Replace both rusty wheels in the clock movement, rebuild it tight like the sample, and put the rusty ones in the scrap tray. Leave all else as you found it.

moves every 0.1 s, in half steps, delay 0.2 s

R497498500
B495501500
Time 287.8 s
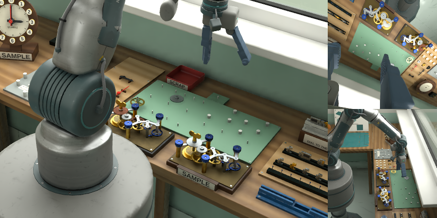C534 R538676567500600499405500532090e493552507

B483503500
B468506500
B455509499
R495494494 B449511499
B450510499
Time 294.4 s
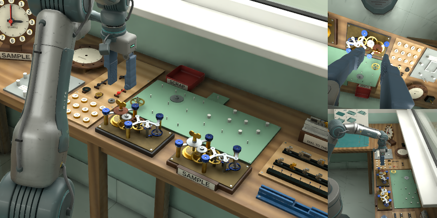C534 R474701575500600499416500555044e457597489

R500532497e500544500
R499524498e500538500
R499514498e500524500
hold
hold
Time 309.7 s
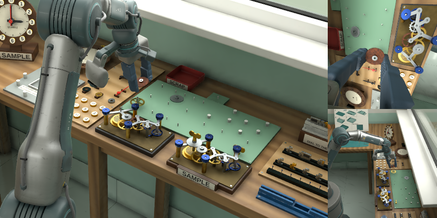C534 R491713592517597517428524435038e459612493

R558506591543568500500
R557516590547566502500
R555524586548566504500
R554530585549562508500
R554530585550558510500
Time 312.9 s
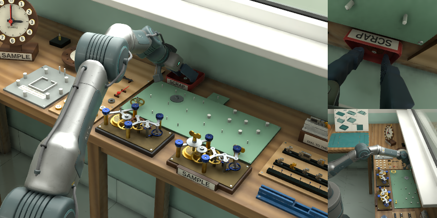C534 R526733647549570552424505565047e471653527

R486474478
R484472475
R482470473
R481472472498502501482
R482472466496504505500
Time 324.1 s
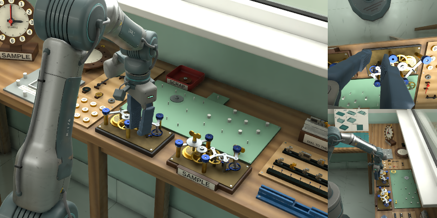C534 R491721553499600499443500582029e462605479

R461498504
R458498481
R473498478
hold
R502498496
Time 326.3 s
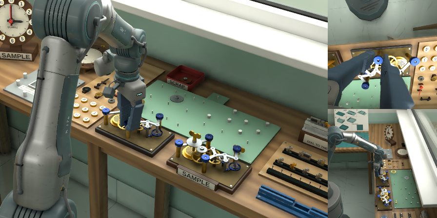C534 R484723557500600499443500582020e460606482

R499486498
R500484500
R500484500
R503482498
R519480498501500502500
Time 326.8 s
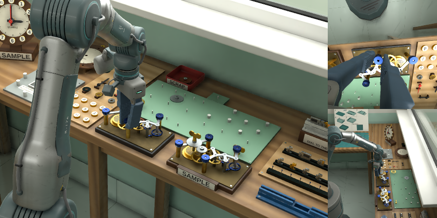C534 R484721558500600500443500582020e460605480

R541478502502498503500
R566482505504498505500
R585490506505498504500
R599494506505498504500
R606498505507496502500
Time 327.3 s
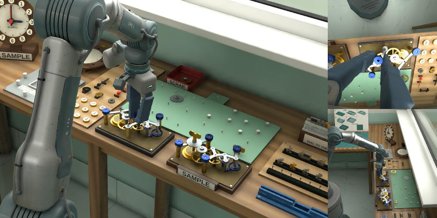C534 R492716558498600501442498582020e463606480

R606510508507496502500
R603526508507496502500
R596542508507498502500
R590552507507498502500
R578550507506498501500
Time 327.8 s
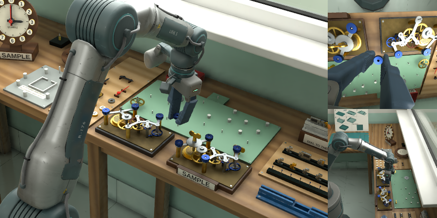C534 R523720561493599507440490579020e480614487

R566542505506498501500
R551530504504498502500
R537522502503498500500
R518512501
hold
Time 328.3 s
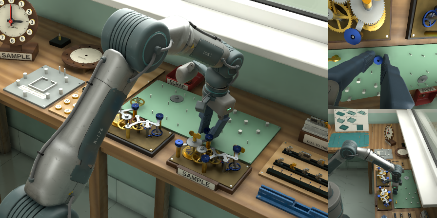C534 R542732563489599511439484577020e493624492

hold
hold
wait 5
R494496499
hold
hold
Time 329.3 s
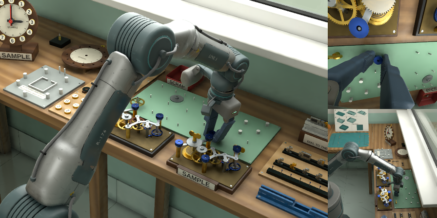C534 R543733563490599512438484577020e493624492

hold
R499500498
R499506498
R497508500
R497504500
hold
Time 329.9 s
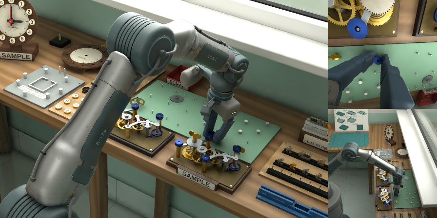C534 R543734563490599512438484577020e493624492

R497500500500500500510
R497500500500500500507
hold
hold
hold
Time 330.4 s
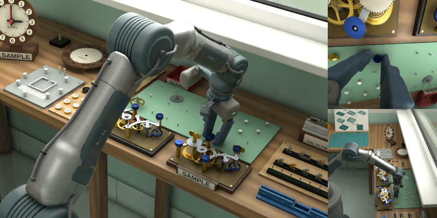C534 R543734563490599512438485577028e493625492

R499502498
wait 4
R497500500
R496496501
R496492501
R497488500
R497482500
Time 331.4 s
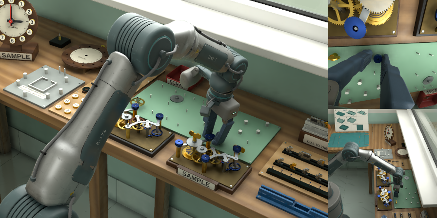C534 R542734563490599511438485577027e493625492

R496478498
R487470500499504498500
R477462502496510498500
R459456506494516499500
R446454508493518498500
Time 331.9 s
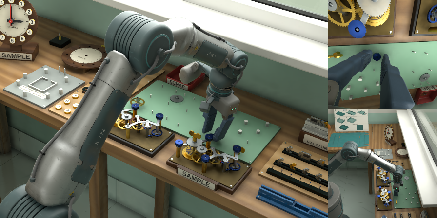C534 R541729564491599511440485579027e490622491

R433452510492520496500
R421454512492522496500
R416468511492524496500
R417482512492522496500
R424494512492518496500
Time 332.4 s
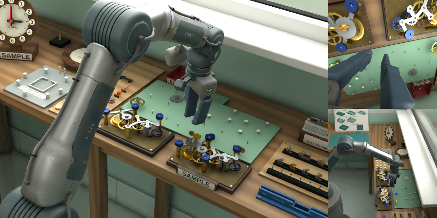C534 R527719566495600506454492588027e481616489

R436498511493516498500
R450504507496514498500
R465506504499510498500
R480504500499504498500
hold
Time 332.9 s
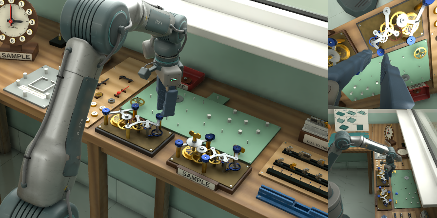C534 R508717569499600500470499595027e471613490

hold
hold
hold
hold
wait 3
R500498500
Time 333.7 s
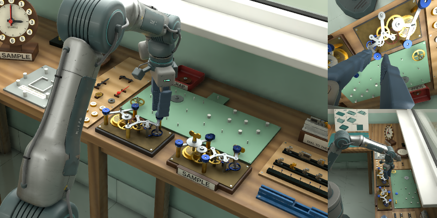C534 R506718569500600500471500596027e470613490

hold
R500498497
hold
hold
R497504500
R497512500
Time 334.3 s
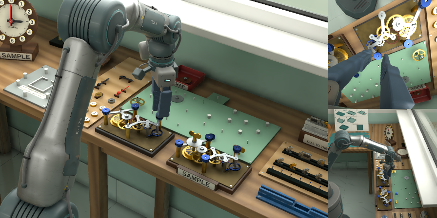C534 R506718569500600500471500596027e470613490

R498518497
R499520496
R500516497
R499510496
R499504496
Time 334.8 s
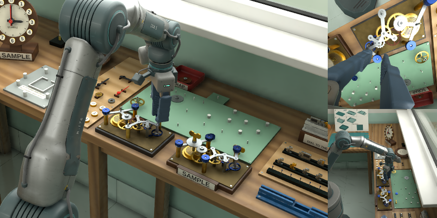C534 R506723569500600500471500596027e471614492

hold
R499498498500502500503
R499498498500502500503
R499498498501500502503
hold
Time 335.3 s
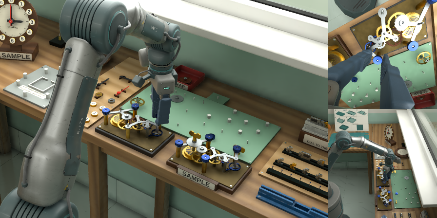C534 R506724569500600499472500596028e471614492

hold
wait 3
R499500498500500500470
hold
hold
hold
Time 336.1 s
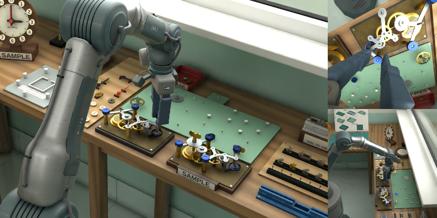C534 R506724569499600499472500596029e471614492

hold
hold
R499498498499488498500
R499498496500464497500
R498498494502448499500
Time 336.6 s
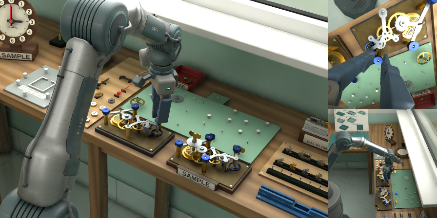C534 R506724568499600500471500596020e471614492

R497498492500444500500
R498498494500444500500
R498498494500442500500
R500498493500442500500
R500498493500444500500
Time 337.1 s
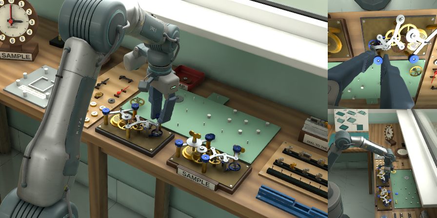C534 R505724568499600500435500576020e470613491

R501498494500444500500
R501498494500444500500
R502498496500456500500
R503498498500478500500
hold
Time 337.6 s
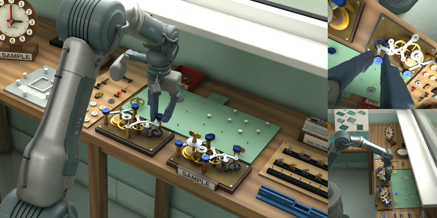C534 R505724567499600500406499533020e470613490

hold
R500498500500500500510
R496498501500500500509
hold
hold
hold
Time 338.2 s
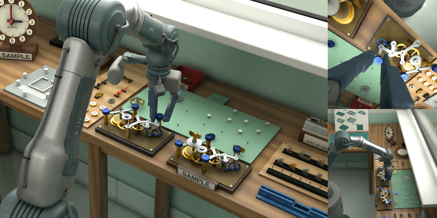C534 R504724566499600500403499524022e470613490

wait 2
R498490501500520500500
R500484503500538500500
R501486502500546500500
R500490497500544500500
R494494482500526500500
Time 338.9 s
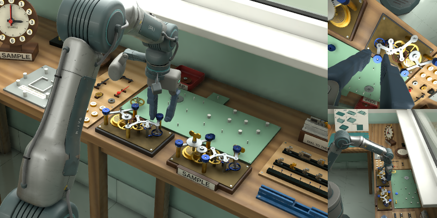C534 R504722567499600500407499537029e470613490

R490496467500508500500
R501496462
R521496464
R542498479
R550498503
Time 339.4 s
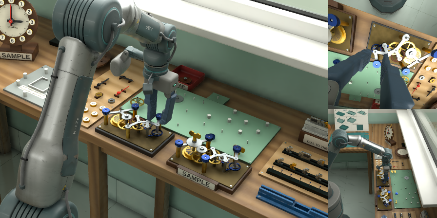C534 R502721563499600500417499555029e468610487

R546498528
R531498542
R510498547
R490498547
R475498534502500499500
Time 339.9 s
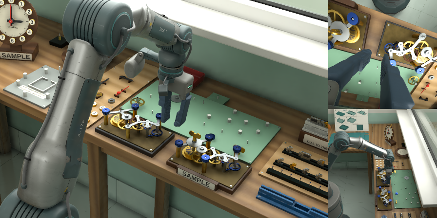C534 R513721563499600499417499555029e473613489

R459498518
R456498491
R461498464
R472498453
R480498457
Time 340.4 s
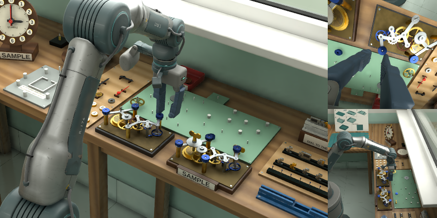C534 R507721571500600500417500555029e471614492

R500498460
R521498464
R541498482
R549498506
R543500528
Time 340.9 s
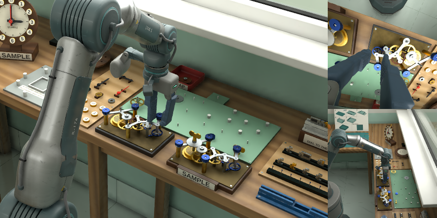C534 R503721561499600500416499555029e469610485

R530500540
R510500547
R492500549
R474500535
R459498518
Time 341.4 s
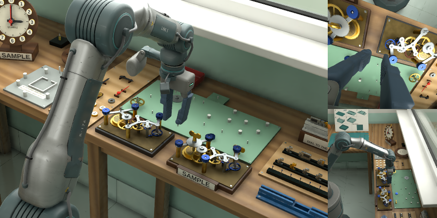C534 R513721567499600499417500555029e474615492

R456498491
R461500464
R472498453
R480498457
R498498461
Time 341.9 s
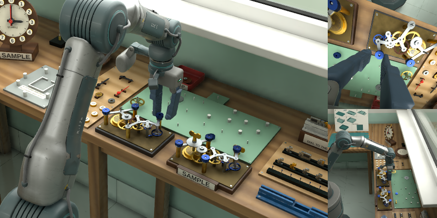C534 R505721567499600500417500555029e469612489

R521498464
R541498482
R546498505
R539498528
R526500535
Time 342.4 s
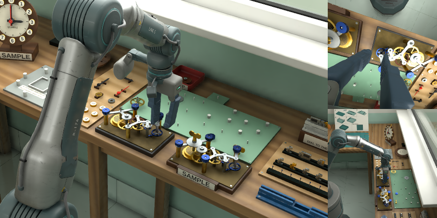C534 R506721559499600499417499555029e470610485

R510498547
R491500544
R476496531
R459498516
R457498490
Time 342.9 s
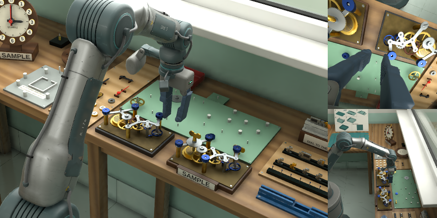C534 R513721570499600499417500555029e473615493

R465498466
R484496472
hold
hold
hold
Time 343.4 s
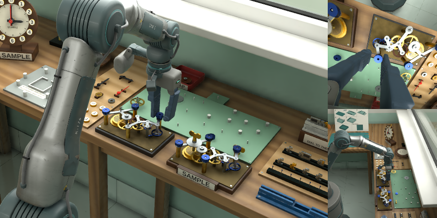C534 R505721567499600500417499555029e470612490

R497502500
R496506501
R496508501
R499506498
hold
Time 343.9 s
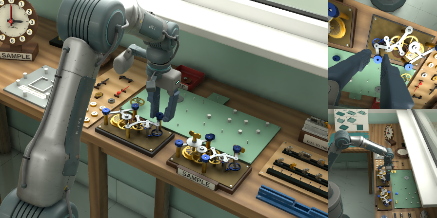C534 R505722568499600500417500555029e470613491

hold
R499498498500500500484
hold
hold
hold
hold
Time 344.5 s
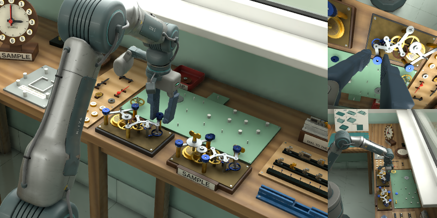C534 R505723567499600499417500555026e470613491

hold
hold
R497496500502500499490
hold
R497498500500500500500
R497498500
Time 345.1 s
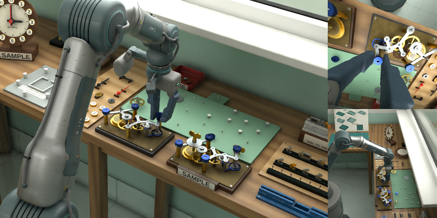C534 R505723567500600500417500555020e470613491

hold
hold
R497492500
R497488500
R497486500
R497484500
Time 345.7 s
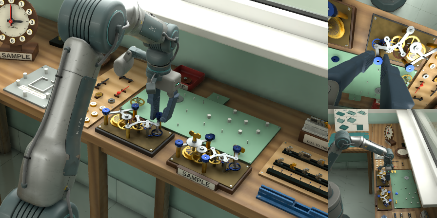C534 R505723567499600500417500555020e470613490

R499482498
R503480498
R515476494
R530472490500502500500
R552482483504514502500
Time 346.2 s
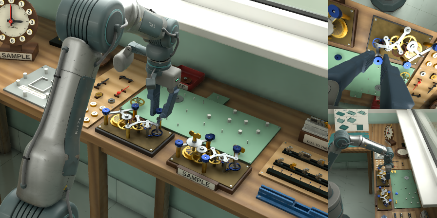C534 R505719567499600500417500555020e470612489

R571496482507526502500
R588510477509534506500
R595516476510538507500
R598524481510542507500
R596528488508542507500
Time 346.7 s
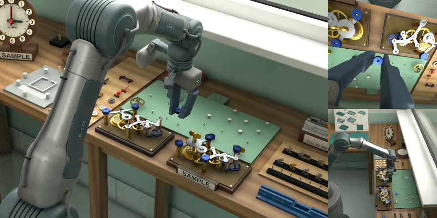C534 R523718563496600505430493571020e479614487

R586536495506534505500
R577538502506524505500
R565534506504514502500
R555530506
R526526505
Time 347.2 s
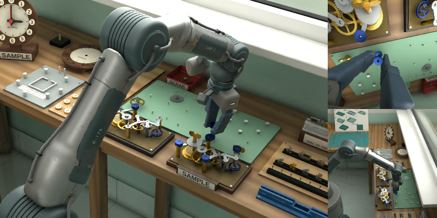C534 R547727562492599513455484588020e494623490

R498524504
R488512501
hold
hold
hold
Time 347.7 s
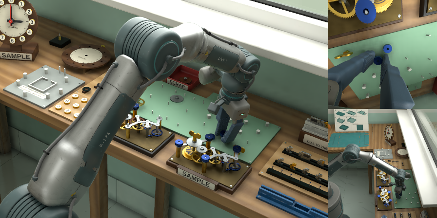C534 R551733563493599514456484588020e497627492

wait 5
R496496501
hold
hold
hold
R499502498
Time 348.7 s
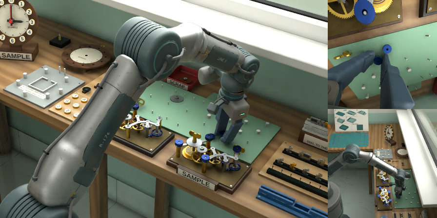C534 R551733563492599514456484588020e497627492

R499506498
R499506498
R499504498
hold
R497500500500500500510
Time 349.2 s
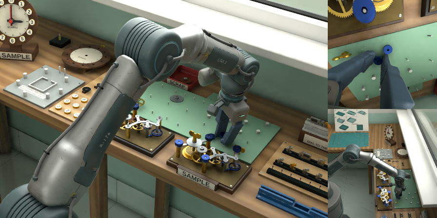C534 R551735563492599514456484588020e497627492

R497500500500500500507
hold
R499502496
hold
hold
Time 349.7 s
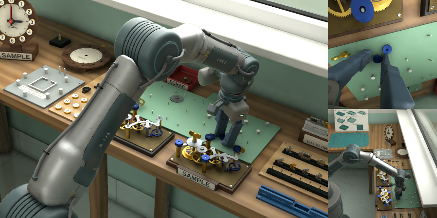C534 R551735563492599514456484588027e497627492

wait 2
R496498501
R495496504
R496490501
R497484500
R498478497
R494476499
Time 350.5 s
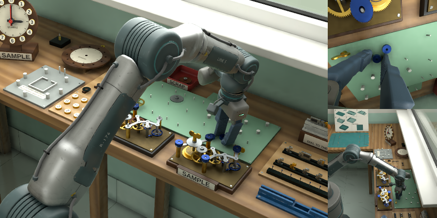C534 R551734564492599514456484588027e497627492

R486470501
R470464503499498498500
R451462504
R436462505499496498500
R423460508497496500500
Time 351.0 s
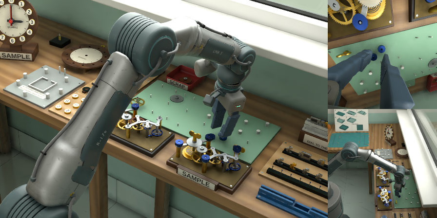C534 R545726564493599513455485588027e492622490

R414458509497496500500
R409460508497496500500
R406466508497494500500
R404484509497494500500
R404500509497496500540
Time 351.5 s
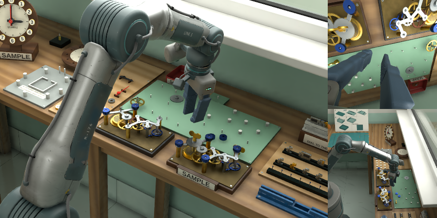C534 R525717566494599511452487587027e481615487

R404510509497496500540
R410510510497496500540
R420510507497496500528
R432508506500496500500
R448506504500496500500
